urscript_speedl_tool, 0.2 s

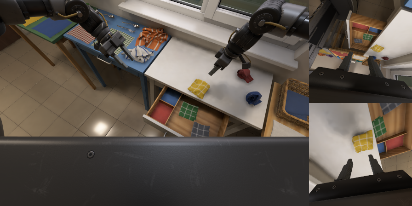R 313 518 444, -14 98 11, -62 0 -78, 48. L -123 446 429, 62 71 -35, 49 0 87, 46. Base. Head 0 64. Camera 1495, 0 90 43, 100 0 0

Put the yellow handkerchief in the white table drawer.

speedl(in_tool([0.012, 0.000, 0.088, 0.00, 0.00, 0.00]), a=5) # right
rq_move(143) # right
speedl(in_tool([0.061, -0.005, 0.060, 0.00, 0.00, 0.00]), a=5) # left
rq_move(148) # left
set_base([0.000, 0.000, 0.00])
set_head([0.00, 0.00])
